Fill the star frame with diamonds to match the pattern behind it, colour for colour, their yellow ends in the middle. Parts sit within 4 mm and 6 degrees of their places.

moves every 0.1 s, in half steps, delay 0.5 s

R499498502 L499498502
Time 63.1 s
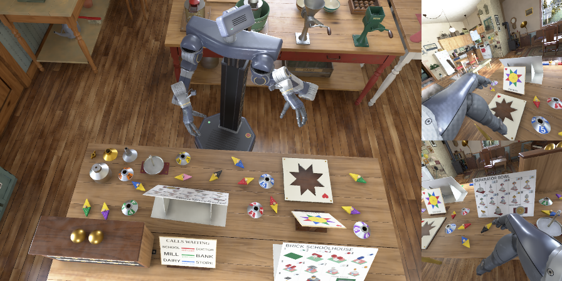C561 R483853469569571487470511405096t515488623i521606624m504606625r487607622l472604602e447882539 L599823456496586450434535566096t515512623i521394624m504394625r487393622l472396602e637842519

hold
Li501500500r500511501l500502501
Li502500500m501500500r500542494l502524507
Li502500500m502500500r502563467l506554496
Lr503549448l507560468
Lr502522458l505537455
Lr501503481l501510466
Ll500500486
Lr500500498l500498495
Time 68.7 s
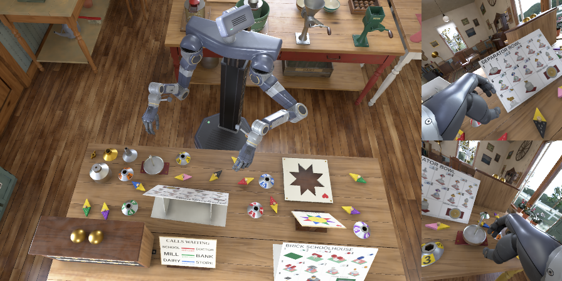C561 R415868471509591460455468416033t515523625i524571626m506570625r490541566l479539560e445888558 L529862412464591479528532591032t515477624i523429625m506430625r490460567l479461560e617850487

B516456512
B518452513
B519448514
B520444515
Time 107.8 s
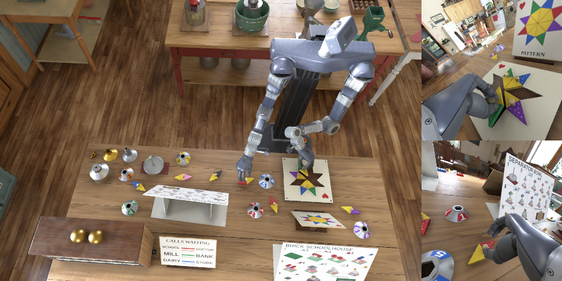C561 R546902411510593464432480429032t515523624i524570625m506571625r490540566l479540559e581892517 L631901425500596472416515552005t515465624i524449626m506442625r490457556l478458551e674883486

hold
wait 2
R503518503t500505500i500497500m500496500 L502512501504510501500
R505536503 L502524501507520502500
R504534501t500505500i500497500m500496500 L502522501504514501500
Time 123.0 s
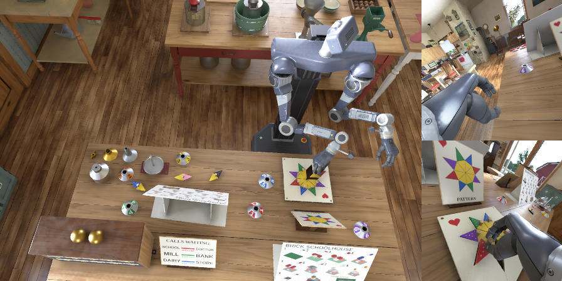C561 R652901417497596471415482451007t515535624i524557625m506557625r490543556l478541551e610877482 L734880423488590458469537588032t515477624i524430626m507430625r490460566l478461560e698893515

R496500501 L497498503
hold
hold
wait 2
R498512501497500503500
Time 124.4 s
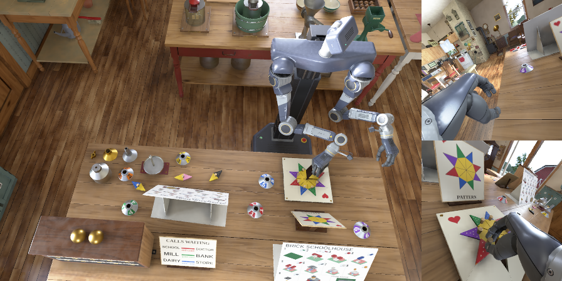C561 R651905416495595469415479451007t515535624i524557625m506557625r490543556l478541551e610878483 L734880423488590458469537588032t515477624i524430626m507430625r490460566l478461560e698893515

R508504506
hold
hold
Rt499509497i499494498
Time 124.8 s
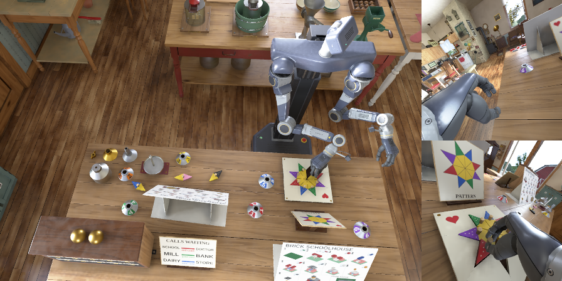C561 R649907416495595469415479451007t515535624i524557625m506557625r490543556l478541551e609878483 L733880423488590458469537588032t515477624i524430626m507430625r490460566l478461560e698893515

hold
Rt499507498i499496499m500496499
Rt500502500i499499500m500499500
R498498501t500499500i500501500m500501500
Rt500498500i500502500m500502500
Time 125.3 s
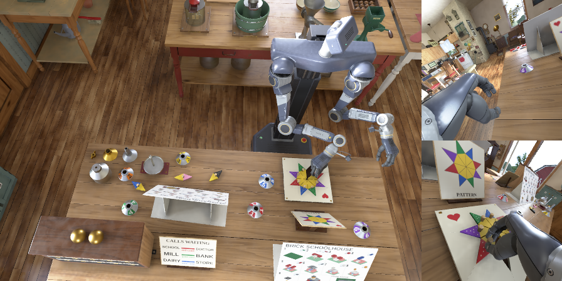C561 R650908416495595469415479451007t515535624i524557625m506557625r490543556l478541551e609878484 L733880423488590458469537588032t515477624i524430626m507430625r490460566l478461560e698893515

Rt500497500i500503500m500503500
R497494503t500496500i500505500m500504500
R497486503t500491500i500511500m500510500r500500503l500500503
R497470503r500499504l500499503
R492452502500498500500r500498507l501498506e494490485
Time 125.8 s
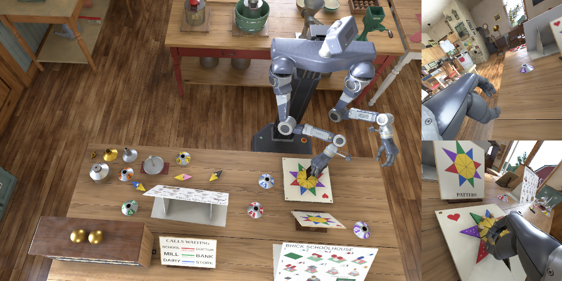C561 R650908416495595469415479451010t515534624i524558625m506559625r490543556l478541551e609878484 L734880423488590458469537588032t515477624i524430626m507430625r490460566l478461560e698893515

R469436508497486503500r500499504l500499504e467502492
R442424515495474505500r500501503l500500503
R423428521494468508500r500500502l500500502
R416436520494466508500
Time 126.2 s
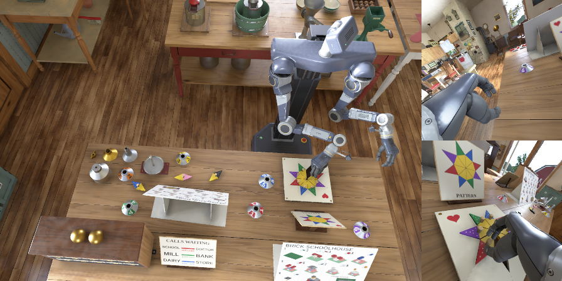C561 R650906416495595469415479451025t515527624i524567625m506567625r490543558l478541552e609878484 L734880423488590458469537588032t515477624i524430626m507430625r490460566l478461560e698893515

R416444520494464508500
R416448520491462506500r500499501l501500501
R416450520491462506500
R415450523491464506500r500499501
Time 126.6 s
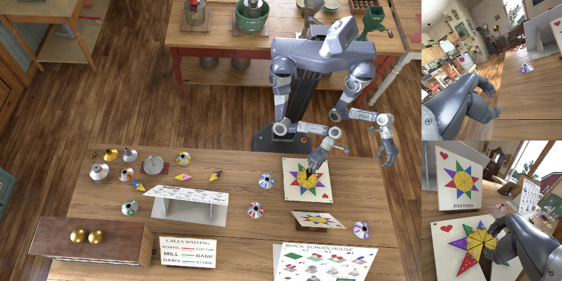C561 R642891418497594466423476440032t515524624i524570625m506570625r490542563l478540557e602880483 L734880423488590458469537588032t515477624i524430626m507430625r490460566l478461560e698893515

R415452523489464505500r500500501
R414454521488464503500l500499501
R414456521490464503500
R416458518490464503500
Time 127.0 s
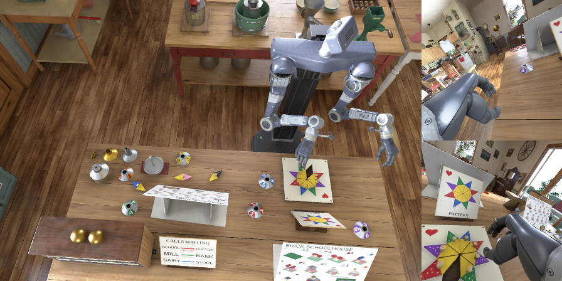C561 R623879422503592461444469423032t515524624i524570625m506570625r490541565l479540559e586887496 L733880423488590458469537588032t515477624i524430626m507430625r490460566l478461560e698893515

R416458518488464503500 L498500501
R416458520488462503500e467496492
R416458520490462501500
R416460520491462498500
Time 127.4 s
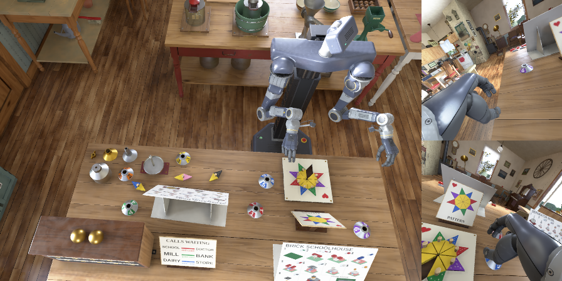C561 R605868426512589456469462413032t515524624i524570625m506570625r490540566l479539560e583892516 L733880423488590458469537588032t515477624i524430626m507430625r490460566l478461560e698893515

R416462520491462496500
R418462520489462497500
R432464516491468498500
R448472514493474498500
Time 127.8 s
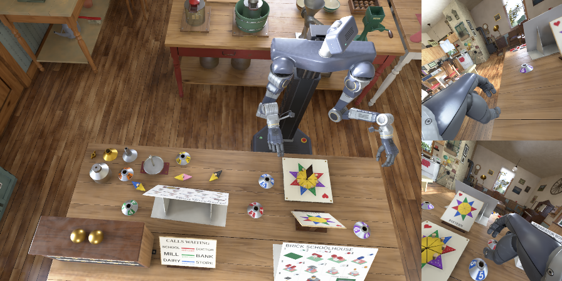C561 R587859430523586454494454411032t515524624i524570625m506570625r490540566l479539560e581892520 L733880423488590458469537588032t515477624i524430626m507430625r490460566l478461560e698893515

R472486510
R493494504499496498500
R502498501
hold
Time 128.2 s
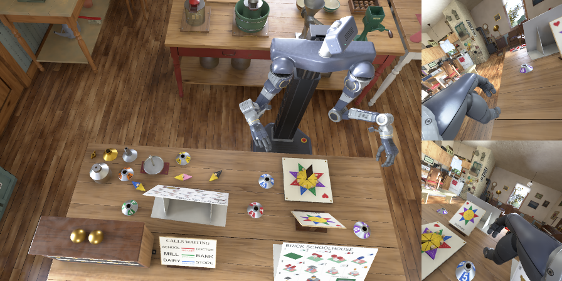C561 R568850434537582456517447417032t515524624i524570625m506570625r490540566l479539560e565888515 L733880423488590458469537588032t515477624i524430626m507430625r490460566l478461560e698893515

hold
hold
R502500501
hold
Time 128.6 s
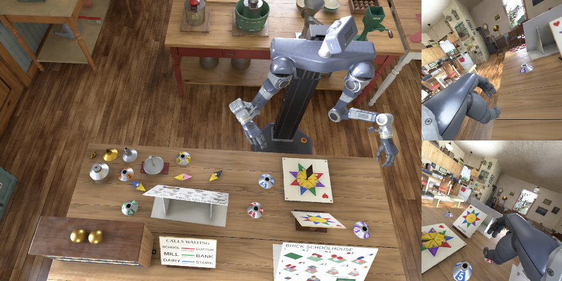C561 R563847435542580457524445420032t515524624i524570625m506570625r490540566l479539560e558884513 L733880423488590458469537588032t515477624i524430626m507430625r490460566l478461560e698893515

R503498503
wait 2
R501500502
B500498500
B501494500
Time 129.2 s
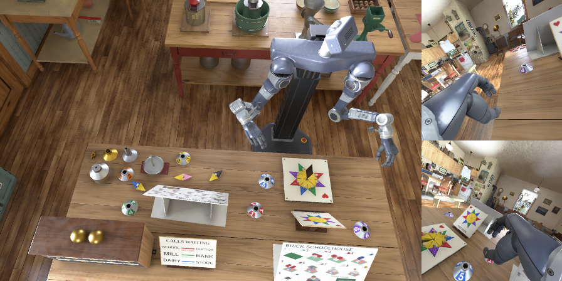C561 R563848435542580458524445420032t515524624i524570625m506570625r490540566l479539560e558884513 L733880423488590458469537588032t515477624i524430626m507430625r490460566l478461560e698893515

B501487500
B502480500
B502473500
B503466500
B503460500
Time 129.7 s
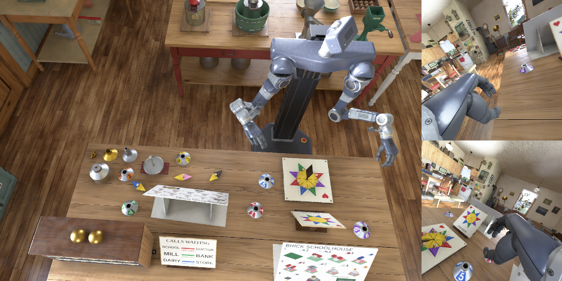C561 R563848436542580457524445420032t515524624i524570625m506570625r490540566l479539560e558884513 L733880423488590458469537588032t515477624i524430626m507430625r490460566l478461560e697893515

B504455500
B504450500
B504446500
B505442500
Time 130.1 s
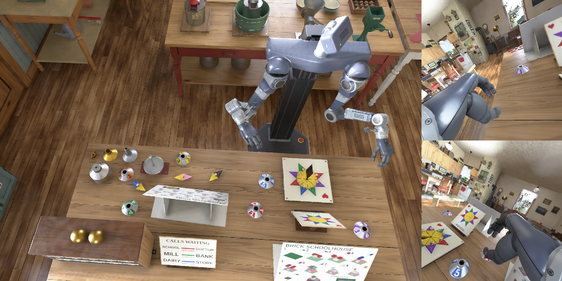C561 R556848435541580458524445420032t515524624i524570625m506570625r490540566l479539560e550884513 L725880423488590458469537588032t515477624i524430626m507430625r490460566l478461560e689893515

B505439500
B505436500
B505434500
B506432500
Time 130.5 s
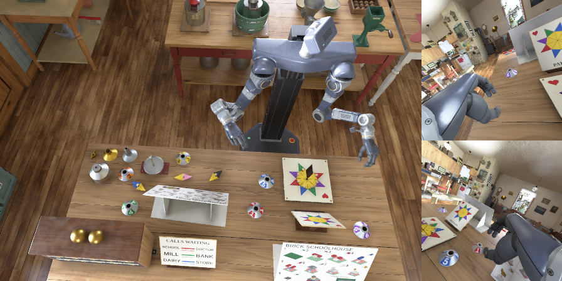C561 R535848435542580457524445420032t515524624i524570625m506570625r490540566l479539560e530884512 L705880423488590458469537588032t515477624i524430626m507430625r490460566l478461560e669893515

B506432500
B506432500
B505433500
B505434500
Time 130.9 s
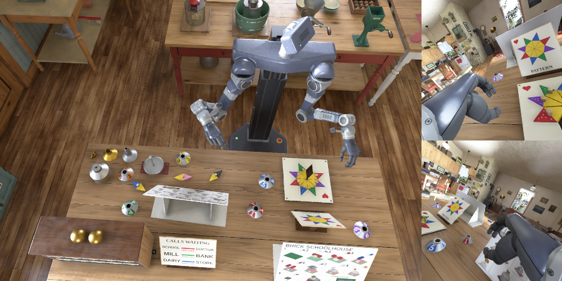C561 R508848435542580458524445420032t515524624i524570625m506570625r490540566l479539560e503884512 L678880423488590458469537588032t515477624i524430626m507430625r490460566l478461560e642893515

B505436500
B505439500
B505443500
B505447500
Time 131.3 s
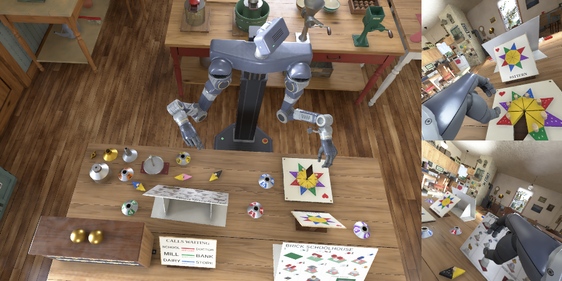C561 R477848435542580458524445420032t515524624i524570625m506570625r490540566l479539560e472884512 L647880422488590458469537588032t515477624i524430626m507430625r490460566l478461560e611893514

B504452500
B503457500
B503463500
B503469500
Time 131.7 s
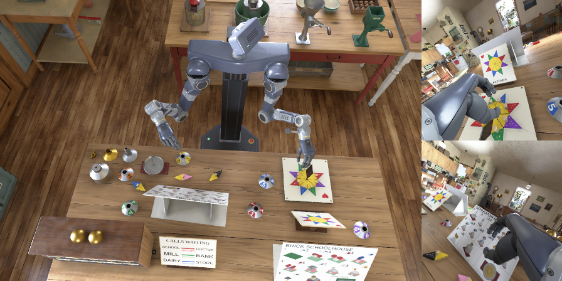C561 R448848435542580457524445420032t515524624i524570625m506570625r490540566l479539560e443884512 L618880422488590458469537588032t515477624i524430626m507430625r490460566l478461560e583893514

B502475500
B501481500
B501488500
hold
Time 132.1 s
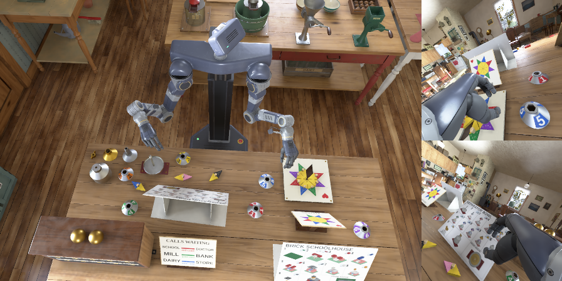C561 R426848434542580458524445420032t515524624i524570625m506570625r490540566l479539560e421884512 L596880422488590458469537588032t515477624i524430626m507430625r490460566l478461560e561893514

hold
hold
hold
hold
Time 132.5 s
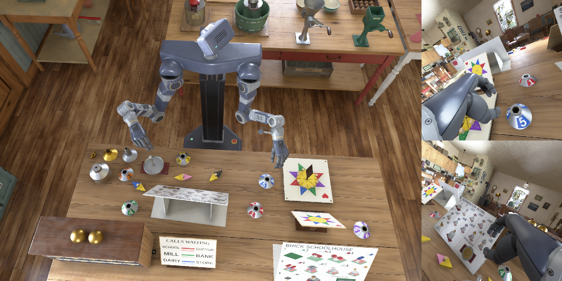C561 R414848434542580458524445420032t515524624i524570625m506570625r490540566l479539560e410884511 L584880422488590458469537588032t515477624i524430626m507430625r490460566l478461560e549893514

hold
hold
hold
hold
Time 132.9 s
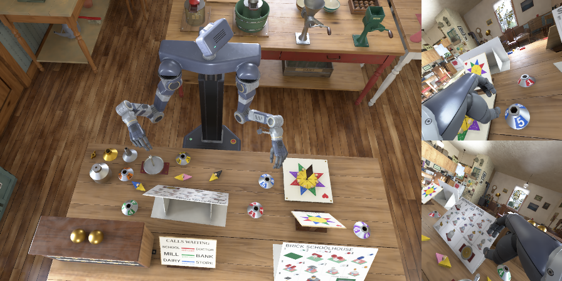C561 R414848434542580458524445420032t515524624i524570625m506570625r490540566l479539560e409884511 L584880422488590458469537588032t515477624i524430626m507430625r490460566l478461560e548893514

R485502483506494500500
R470510465511488503500
R460534451516486504500
R454560444518484506500
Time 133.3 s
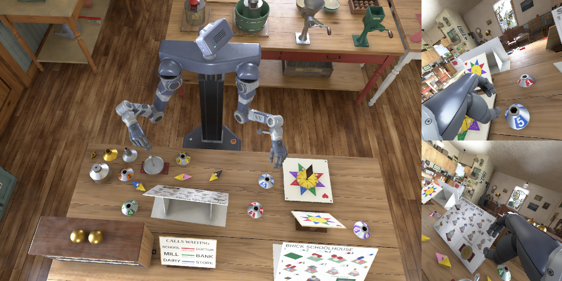C561 R413848434542580458524445420032t515524624i524570625m506570625r490540566l479539560e409884511 L583880422488590458469537588032t515477624i524430626m507430625r490460566l478461560e548893514

R454572444519484507500
R457576447517484508500
R458580451516486506500
R461582455516486506500
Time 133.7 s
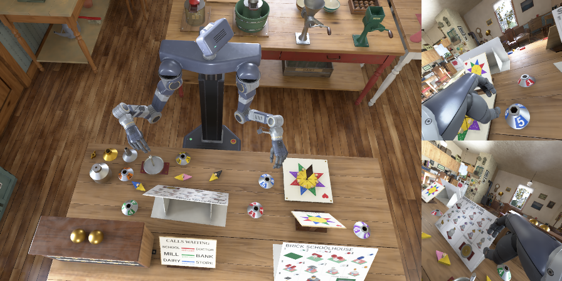C561 R410849430543583463528449419032t515524624i524570625m506570625r490540566l479539560e404881508 L583880422488590458469537588032t515477624i524430626m507430625r490460566l478461560e548893514

R465584455514488507500
R468588459512488507500
R472592464510490506500
R476590471508492506500
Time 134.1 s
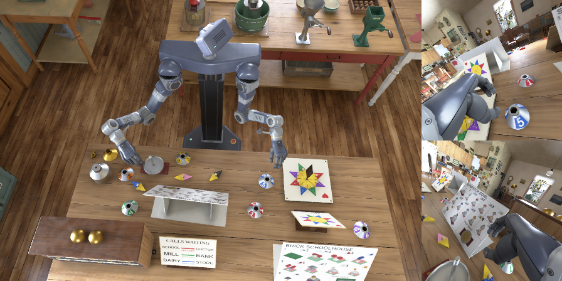C561 R400864418543588481541462417032t515524624i524570625m506570625r490540566l479539560e397874501 L583880422488590458469537588032t515477624i524430626m507430625r490460566l478461560e548893514

R483576484505496505500
R492556494
R498528501501500502500
R501506502
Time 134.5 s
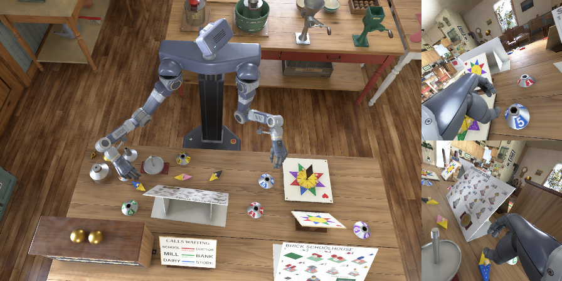C561 R392884408540591496551474418032t515524624i524570625m506570625r490540566l479539560e394866492 L583880422488590458469537588032t515477624i524430626m507430625r490460566l478461560e548893514

R502498501
hold
R502502501t500503500i500496500m500495500
R502518501t500504500i500495500
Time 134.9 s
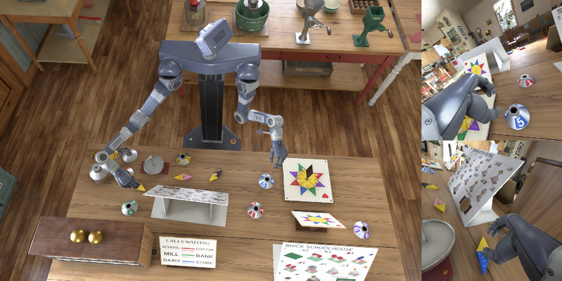C561 R388901404538592502555479419032t515524624i524570625m506570625r490540566l479539560e394861486 L583880422488590458469537588032t515477624i524430626m507430625r490460566l478461560e548893514

R502534501t500504500i500495500m500495500
R502534501t500503500i500495500m500495500
R501524502t500503500i500495500m500495500
R501512502t500503500i500495500m500495500
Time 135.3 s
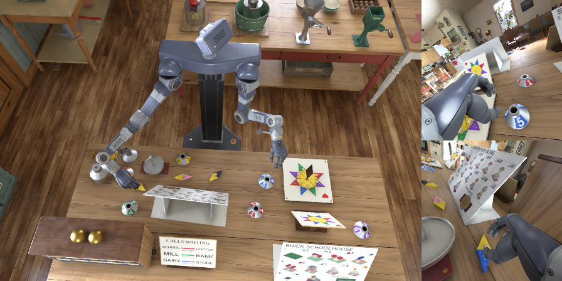C561 R388902404538593502555479419032t515524624i524570625m506570625r490540566l479539560e394861486 L583880422488590458469537588032t515477624i524430626m507430625r490460566l478461560e548893514

R501504502t500504500i500494500m500494500
Rt500504500i500494500m500494500
Rt500504501i500494500m500494500
Rt500499500m500499499
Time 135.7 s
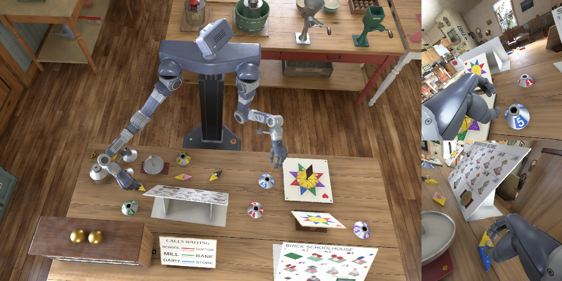C561 R388908404538593502555479419021t515528624i524564625m506564626r490540566l479539560e395862485 L583880422488590458469537588032t515477624i524430626m507430625r490460566l478461560e548893514

Rt500504499i499498499m500498499l500500499
Rt501509497i499497498m500496498r500500497l500500498
Rt501511497i499497498m500496498l501500497
Rt501508497r500500497
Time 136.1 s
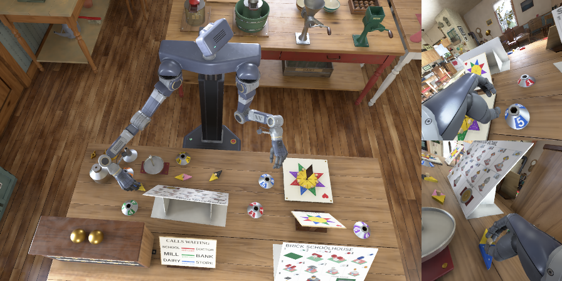C561 R388910404538593502555479419011t515532624i524558626m506557626r490540566l479539560e395861484 L583880422488590458469537588032t515477624i524430626m507430625r490460566l478461560e548893514

Rr500500497l501501497
Rr500500497
Rr500500497l500500498
R502492501t501508498r500500497l500500498
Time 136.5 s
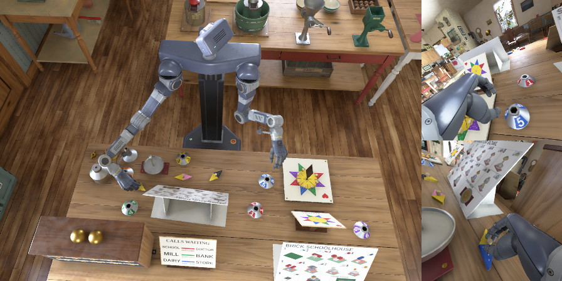C561 R388910404538593502555479419009t515532624i524556626m506555626r490540565l479539559e395861484 L583880422488590458469537588032t515477624i524430626m507430625r490460566l478461560e548893514

R502482501l500500498
R501470502t500509498i499496499r500501497l500501498e491496506
R501460502l500501498e488494509
R504442507498504499500
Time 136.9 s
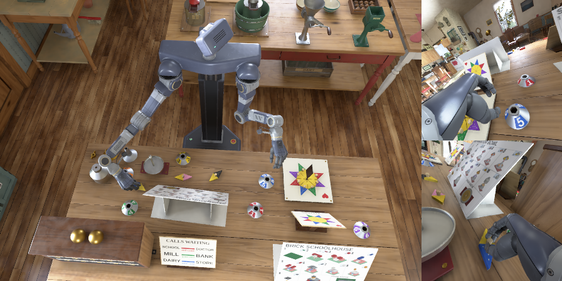C561 R388910404538593502555479419008t515533624i524556625m507555625r490540561l479539555e395861484 L583880422488590458469537588032t515477624i524430626m507430625r490460566l478461560e548893514

R509418512498512499500m499496498r499501499l500501499
R514406521495520497500t501509497
R520410528491528496500
R523420531491532496500t501510497i499495498m500495498r500502499l500501500
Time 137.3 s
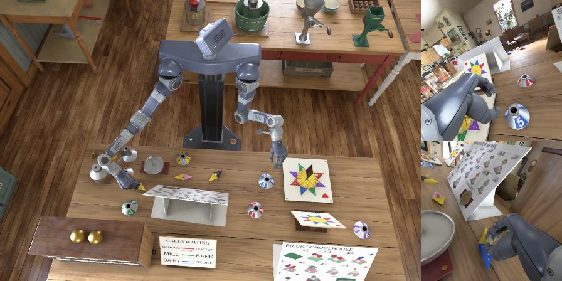C561 R388907404538593502555479419008t515533624i524556625m507555625r491540558l479540553e394861485 L583880422488590458469537588032t515477624i524430626m507430625r490460566l478461560e548893514

R523428531491534496500
R525436531491534498500
R525442531491532498500
R525446531489532499500
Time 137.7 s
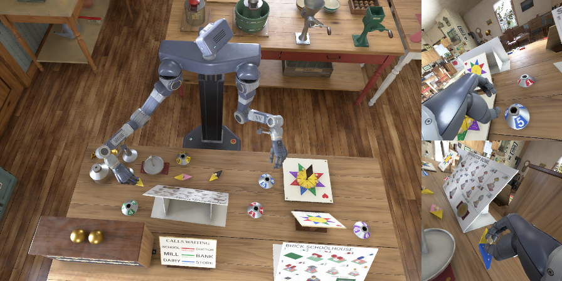C561 R390890406538592496548477415007t515533624i524555625m506555625r490542556l478541551e393866492 L583880422488590458469537588032t515477624i524430626m507430625r490460566l478461560e548893514

R525450533489534499500
R527452530490534501500
R527454530490532501500
R527458530492532502500
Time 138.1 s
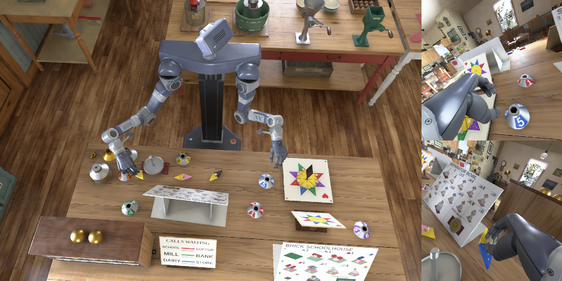C561 R394875412537591480524470408007t515533624i524555625m506555625r490543556l478542551e399876502 L583880422488590458469537588032t515477624i524430626m507430625r490460566l478461560e548893514

R525460531492532502500
R527460530490532503500
R527462530490534503500
R526466528491534505500
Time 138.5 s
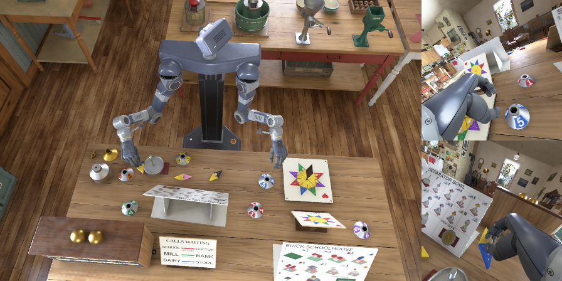C561 R399863418529588464499462407007t515533624i524555625m506555625r490543556l478542551e407883508 L583880422488590458469537588032t515477624i524430626m507430625r490460566l478461560e548893514

R526470528493532506500e515506502
R527472530493532506500e512504499
R524476529491534505500
R523486525493532504500
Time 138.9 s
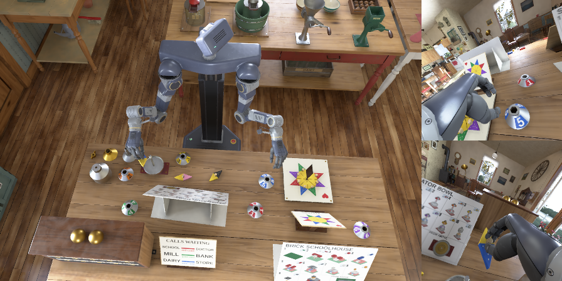C561 R404854424517586452477456413007t515533624i524555625m506555625r490543556l478542551e414887511 L583880422488590458469537588032t515477624i524430626m507430625r490460566l478461560e548893514

R518498522495526505500
R510504516497516505500
hold
R499500504500502500500
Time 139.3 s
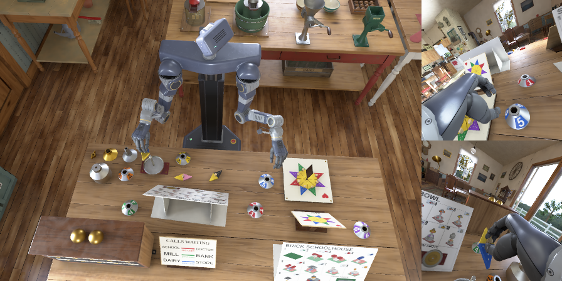C561 R410847430500583444458449425007t515533624i524555625m506555625r490543556l478542551e418889512 L583880422488590458469537588032t515477624i524430626m507430625r490460566l478461560e548893514

R499500502
hold
hold
R501500502 B500502500
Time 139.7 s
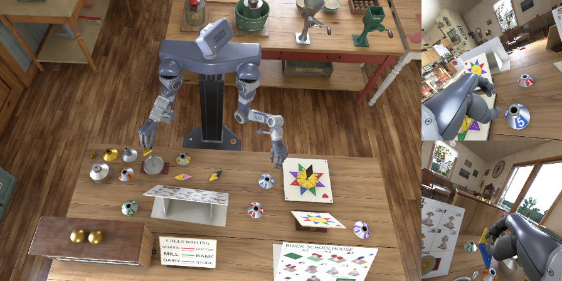C561 R413846434487580441446444436007t515533624i524555625m506555625r490543556l478542551e424890513 L583880422488590458469537588032t515477624i524430626m507430625r490460566l478461560e548893514

B499507500
B499513500
B498520500
B498528500
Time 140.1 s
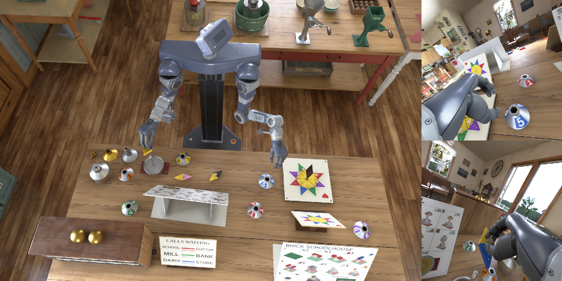C561 R413846434486580442446445437007t515533624i524555625m506555625r490543556l478542551e425890513 L583880422488590458469537588032t515477624i524430626m507430625r490460566l478461560e548893514

B497535500
B497540500
B496545500
B495551500
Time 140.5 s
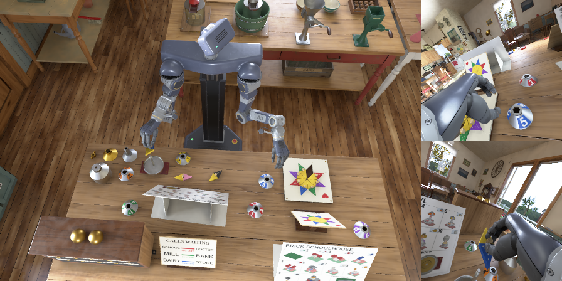C561 R417847434486580442446445437007t515533624i524555625m506555625r490543556l478542551e428891513 L587880422488590458469537588032t515477624i524430626m507430625r490460566l478461560e551893514

B495555500
B495559501
B495562501
B494565500
